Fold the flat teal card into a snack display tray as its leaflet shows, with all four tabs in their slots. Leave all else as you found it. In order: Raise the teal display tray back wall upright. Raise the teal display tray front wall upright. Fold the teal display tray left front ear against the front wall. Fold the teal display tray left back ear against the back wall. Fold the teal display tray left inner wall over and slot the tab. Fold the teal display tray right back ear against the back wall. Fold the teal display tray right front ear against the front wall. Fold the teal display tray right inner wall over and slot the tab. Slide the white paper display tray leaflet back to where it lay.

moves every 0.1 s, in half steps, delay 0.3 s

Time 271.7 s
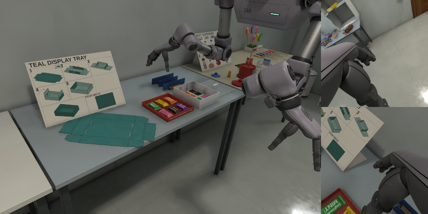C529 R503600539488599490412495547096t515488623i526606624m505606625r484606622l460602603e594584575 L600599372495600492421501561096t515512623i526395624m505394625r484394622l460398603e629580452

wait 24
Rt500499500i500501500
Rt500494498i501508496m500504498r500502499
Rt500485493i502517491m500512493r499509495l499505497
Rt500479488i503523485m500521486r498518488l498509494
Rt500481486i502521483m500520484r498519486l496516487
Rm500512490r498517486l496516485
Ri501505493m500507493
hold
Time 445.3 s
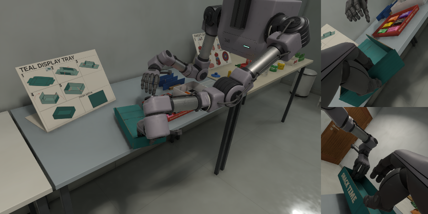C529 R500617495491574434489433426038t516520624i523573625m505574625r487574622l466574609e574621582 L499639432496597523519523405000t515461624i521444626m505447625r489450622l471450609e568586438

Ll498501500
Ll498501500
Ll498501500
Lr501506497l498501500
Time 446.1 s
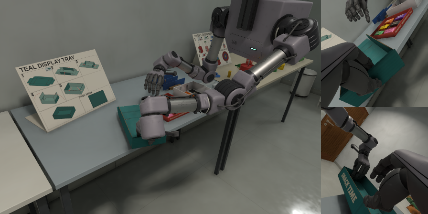C529 R502617495488574434487433427038t516520624i523573625m505574625r487574622l466574609e578621580 L498639431496597523515524404000t515461624i521444626m505447625r489450622l471450609e568586436

R500502500 Ll497500500
R500520500500494500500 L501500501499506499500l497501500
R503546497500490500500 L504502501496512496500
R500556497500490500500 L501502501496512496500
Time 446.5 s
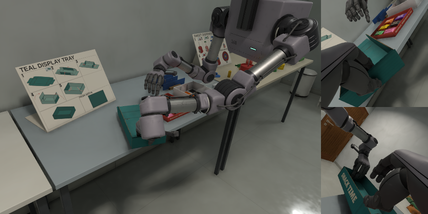C529 R502617495488574434487433427038t516520624i523573625m505574625r487574622l466574609e578621580 L498639432496597523515524404000t515461624i521444626m505447625r489450622l471450609e568586436

R499552499
R499534499
R500514500
hold
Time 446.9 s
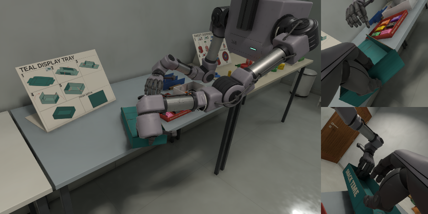C529 R503626494492574434491433426038t516520624i523573625m505574625r487574622l466574609e577621580 L499639432500598521509521403000t515461624i521444626m505447625r489450622l471450609e565582436

hold
hold
hold
R483506494
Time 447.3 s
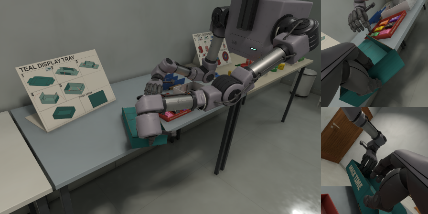C529 R502629494492574434491433426038t516520624i523573625m505574625r487574622l466574609e577621580 L499639432500598521509521403000t515461624i521444626m505447625r489450622l471450609e565582436

R465510487500498500500
R457506478500490500500
R457502475500486500500
R462500470500484500500 Lt503466482
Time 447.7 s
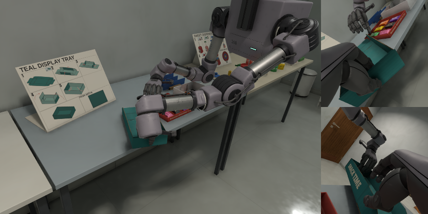C529 R499631493492574434491433426038t516520624i523573625m505574625r487574622l466574609e574621578 L499640432500598521509521403000t515461624i521444626m505447625r489450622l471450609e565582436

R471500464500482500500t499500500
R484498457500482500500
R492498455500482500500t499501500
R504500455500482500500 Li498526487m500505497r500502499
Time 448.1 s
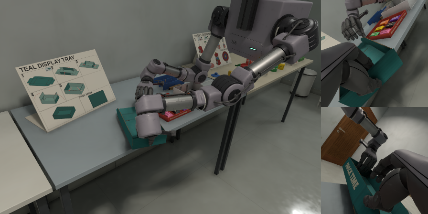C529 R491631486501574433501433426039t516519624i523573625m505574625r487573622l466574609e561619570 L499639432500598521509521403000t516461624i521443626m505447625r489452620l471450609e565582436

R514500456500482500500
R523498458500482500500t501510499
R530498462497484500500t502519499 Lt501464482i498525488m500503499r500499500
R533500468496486499500t503527499 Lm500502499r500501500
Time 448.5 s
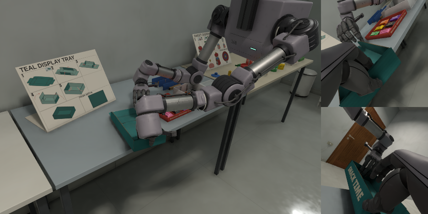C529 R492631478510575435511434426053t513506625i523573625m505574625r487573622l466574609e555617559 L499640430500598520510520403001t517462624i521444626m505449624r489454619l471450609e565582436

R533498474494488500500t503533498 Lt504460479i498521490m500505497r500500501
R533496477493488498500t502539497
R533498479492488497500t501544496 Lr500501500
R523498481490492498500t501548494
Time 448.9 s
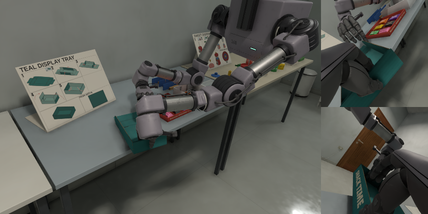C529 R498631474515577438518436425062t515497624i523573625m505574625r487573622l466574609e556617554 L499639429500598519510519402002t516466625i521448625m505451623r489454620l471450609e565582435

R510492482t501552492
R497472497t501519493 Lt504462480i498523488m500507496r500503498
R486448500497502500500t499504498
R456454506500512500500t498486505
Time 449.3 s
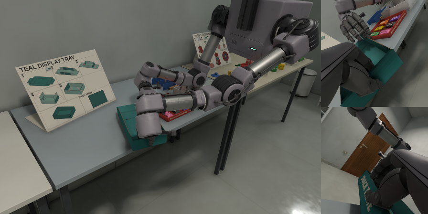C529 R502630471519575437522434428017t517542619i523573625m505574625r487573622l466574609e558617551 L499640432500598521509521403000t516463625i521446626m505449623r489453621l471450609e565582436

R428472514500524500500t498476507
R409488521500530500500t499478506
R399496522500534500500t499486503
R398500521500536500500
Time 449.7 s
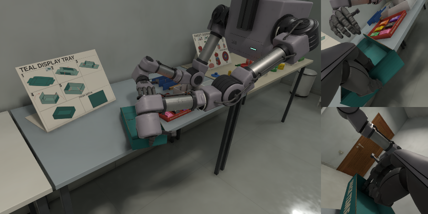C529 R493622472514575435515433427024t516534622i523573625m505574625r487573622l466574609e552615553 L499639432500598521509521403000t515463625i521446626m505449623r489452621l471450609e565582436

R399500519499536501500
R401502521499534501500t500499500
R406508521500534500500 Lt504463481
R436530514501524501500
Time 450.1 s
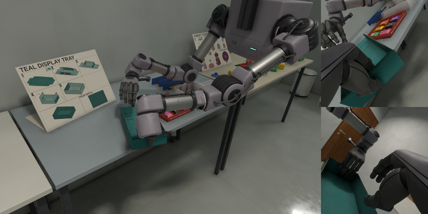C529 R471621476497574433497433426038t515521624i523573625m505574625r487573622l466574609e544612557 L499639432500598521509521403000t515463625i521446626m505449623r489452621l471450609e565582436

R474552508501512501500
R511548509
R532534511500500500500
R541514511500494500500
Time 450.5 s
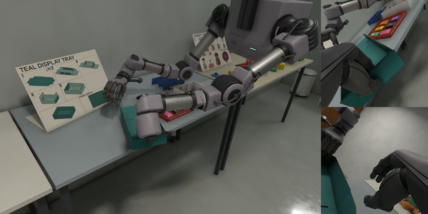C529 R457626480486574434484433427038t515521624i523573625m505574625r487573622l466574609e540610558 L499639432500598521509521403000t515463625i521447626m505449623r489452621l471450609e565582436

R545502507500492500500
R545498498500490500500
R547498488500488500500 Lm500509495r501507496
R540498478500488500500t501500500
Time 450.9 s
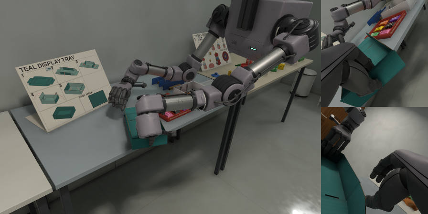C529 R465630482488574434486433427038t514520624i523573625m505574625r487573622l466574609e546613561 L499639432500598521509521403001t515463625i521447625m505449623r489451621l471450609e565582436

R536498471500488500500
R528498462500488500500
R519500457500488500500t502501500
R508500453500488500500
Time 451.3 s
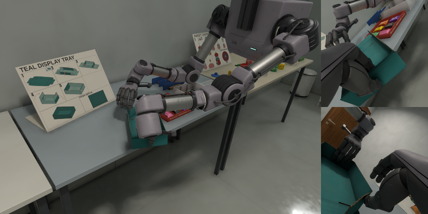C529 R474630478493574434493433426039t514519624i523573625m505574625r487573622l466574609e550615558 L499639432500598521509521403001t515464625i521447625m505449623r489450621l471450609e565582436

R497500456500490500500
R488500462499490499500 Lt505463482m500508496r500505498
R484502469500492500500t500501500
R479502476500492500500
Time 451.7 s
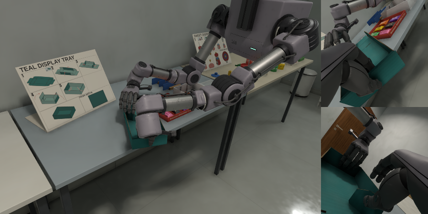C529 R476630468499574433499433426039t516520624i523573625m505574625r487573622l466574609e548613550 L499639432500598521509521403000t515463625i521447625m505449623r489452620l471450609e565582436

R478500480500492500500t500501500
R485498487
R494496494
R504476501t499501500
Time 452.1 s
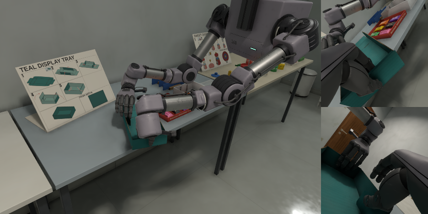C529 R472630462504574433504433426038t516520624i523573625m505574625r487573622l466574609e540608545 L499639432500598521509521403001t515464625i521447625m505449623r489453620l471450609e565582436

R507454510
R505454531500504500500
R503468558500508500500t500499500
R503488581499510499500t500499500
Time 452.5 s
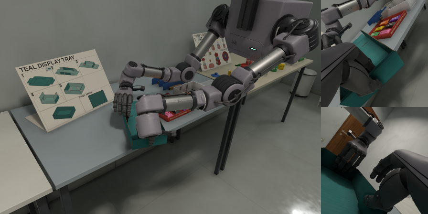C529 R472625462504574433504433426037t515521624i523573625m505574625r487573622l466574609e540607544 L499639432500598521509521403000t515464625i521447625m505450623r489453620l471450609e565582436

R500500592499510499500
R498506596497510500500
R498506593499510501500
R500508595500512500500
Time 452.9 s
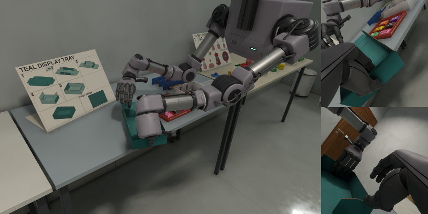C529 R473621478499574433499433426038t515520624i523573625m505574625r487573622l466574609e544612559 L499639432500598521509521403000t515464625i521447625m505450623r489453621l471450609e565582436

R500512592499512499500
R501532576497512500500
R503552558497512500500
R506566538497510500500
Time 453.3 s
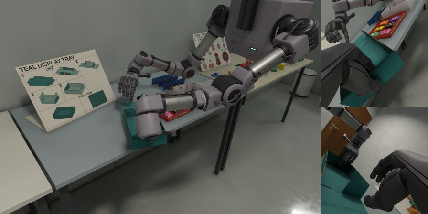C529 R472623498493574433493432427038t515520624i523573625m505574625r487573622l466574609e548613581 L499639432500598521509521403000t515464625i521447625m505450623r489453621l471450609e565582436

R505568526497508500500
R503544514499506501500
hold
hold
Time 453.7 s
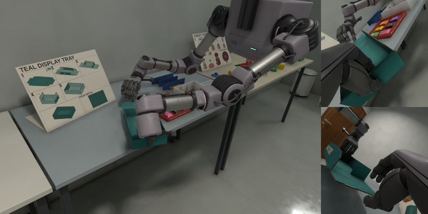C529 R473635508488572432487431429038t515520624i523573625m505574625r487573622l466574609e553612590 L499639432500598521509521403000t515464625i521447625m505450623r489453621l471450609e565582436

hold
hold
hold
hold
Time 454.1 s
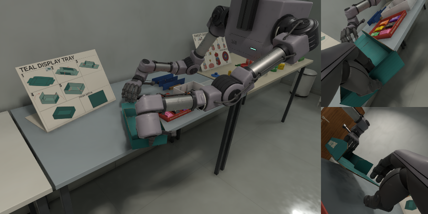C529 R473637509487572432487431429038t515520624i523573625m505574625r487573622l466574609e554613590 L499639432500598521509521403000t515464625i521447625m505450623r489453621l471450609e565582436

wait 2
R510478510497498500500
R522454520494494500500
R539446518494492500500
R554448504493490501500
R561462486492490500500
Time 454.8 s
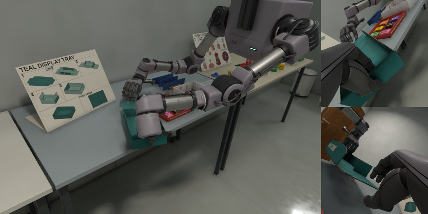C529 R475633510488571430488429430038t515520624i523573625m505574625r487573622l466574609e555611595 L499639431500598521509521403000t515464625i521447625m505450623r489453621l471450609e565582436

R558480474494488500500
R553494466497488500500
R546502464497490500500
R527506476500494500500
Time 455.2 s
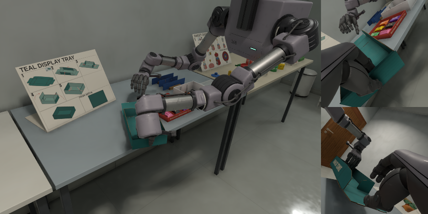C529 R487624509493568427493426433038t515520624i523573625m505574625r487573622l466574609e560610601 L499639432500598521509521403000t515464625i521447625m505450623r489453621l471450609e565582436

R510504490500496500500
R500500500
hold
R500500500 Lt506463482r500505497
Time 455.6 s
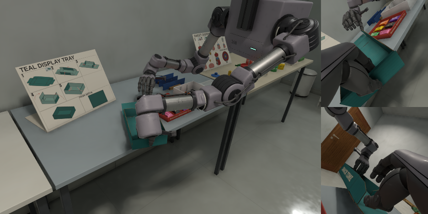C529 R494625503496567426497426433038t515520624i523573625m505574625r487573622l466574609e563614596 L499639432500598521509521403000t515464625i521447625m505450623r489453621l471450609e565582436

R502502490
R503502480
R503502477
R502502479
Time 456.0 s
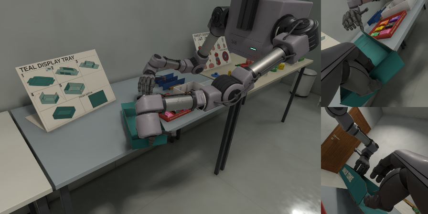C529 R494625503497567426497426433038t515520624i523573625m505574625r487573622l466574609e563614595 L499639432500598521509521403000t516464625i521447625m505450623r489453620l471450609e565582436

R495502483
R486502486
R482502487
R482502487
